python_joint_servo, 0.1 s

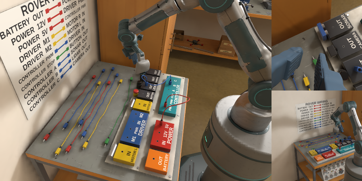R joints 8 37 92 -35 57 -35, 601 -204 141, -8 -48 -88, -75 60 -27, 26. Torso joints 53. Base. Camera 391 710 726, 16 -75 -65, -97 -25 5
arm.servo_j([0.144, 0.641, 1.597, -0.612, 1.002, -0.615])
arm.gripper.move(0.026)
torso.move(0.053)
base.move(0.000, 0.000, 0.000)

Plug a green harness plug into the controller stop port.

arm.servo_j([0.075, 0.683, 1.608, -0.811, 1.059, -0.696])
